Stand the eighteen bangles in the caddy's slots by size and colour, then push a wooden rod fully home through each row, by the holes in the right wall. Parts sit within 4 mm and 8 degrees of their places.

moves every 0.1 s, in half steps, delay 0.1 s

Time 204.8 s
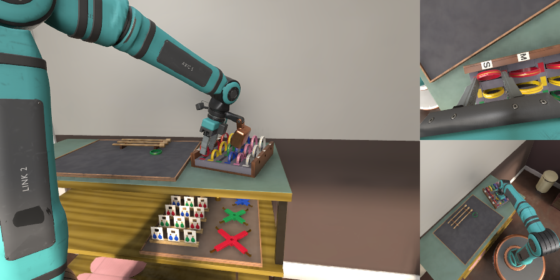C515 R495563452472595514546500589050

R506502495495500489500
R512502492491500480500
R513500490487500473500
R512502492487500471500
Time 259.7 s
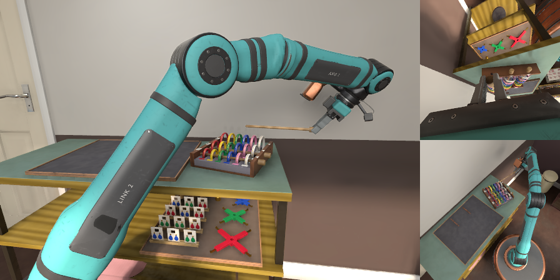C515 R593546448445578530462509408015

R607562444504512498500
R575586457504512498500
R544594471501510497500
R515586484501506497500
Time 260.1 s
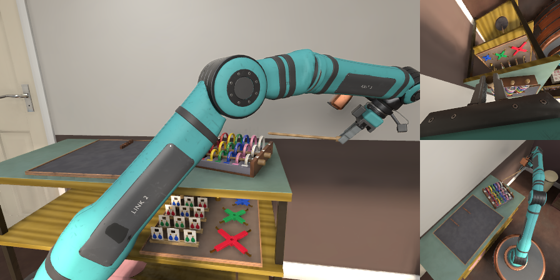C515 R611554438447578534457510410015

R501566493499504498500
R496540495
hold
hold
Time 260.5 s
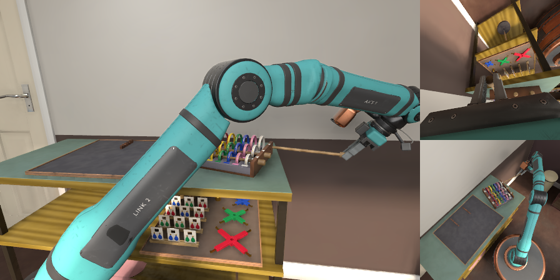C515 R613567437449578536454510412015

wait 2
R496496500
R493496503
R489494505502500499500
R485494507
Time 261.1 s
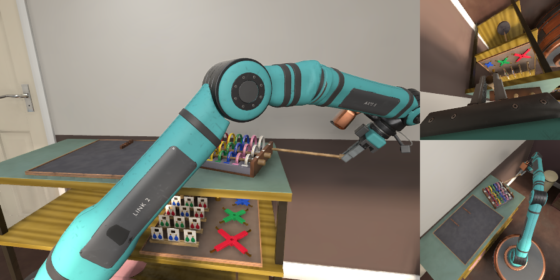C515 R612568437449578536454510412015

R485496505
R485498505
R486498504
R486498504
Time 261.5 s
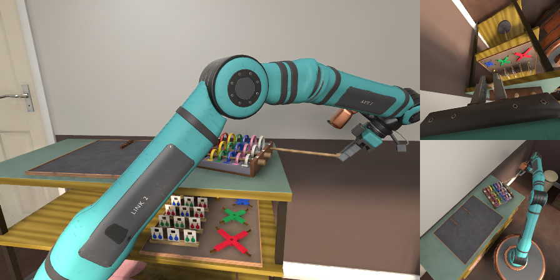C515 R610567438449578536454511412015

R486496504
R483496506
R484496508
hold
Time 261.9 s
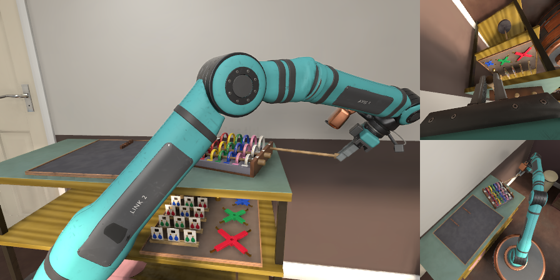C515 R609567439449578536454511412015

hold
hold
hold
R481498507
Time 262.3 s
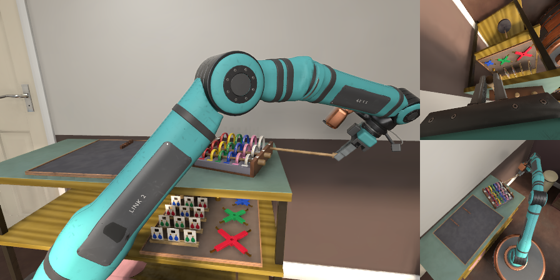C515 R608567439449578536454511412015

R466500513
R453498522
R449498523
R449498523
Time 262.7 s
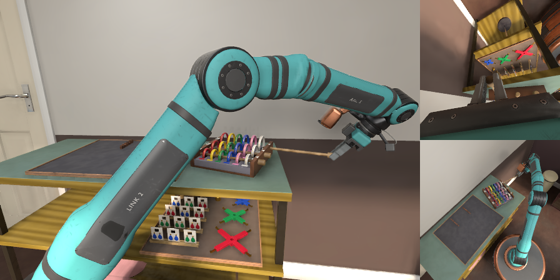C515 R604568442449578536454511412015

R449498523
R448496522
R448498522
R450496521
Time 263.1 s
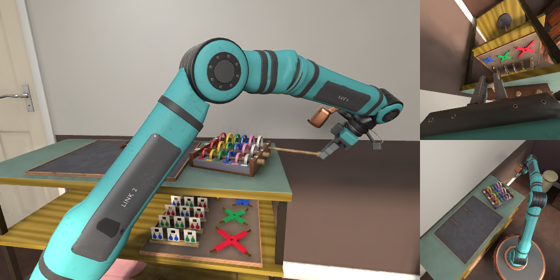C515 R597568445450578537453511412016

R448498522
R449498523
R449498523
R449496523
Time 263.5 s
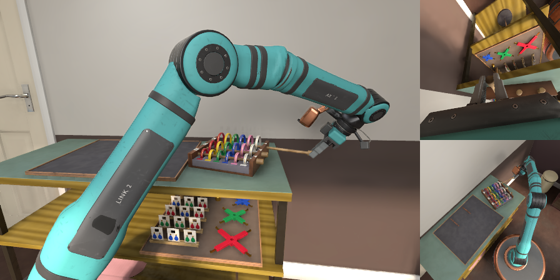C515 R590568449450578537453511412017

R448496522
R448496522
R448498522
R448498522
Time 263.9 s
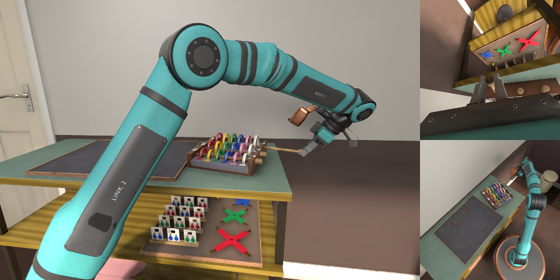C515 R583568453450578537453511413017

R448498522
R450498521
R448496522
R448498522
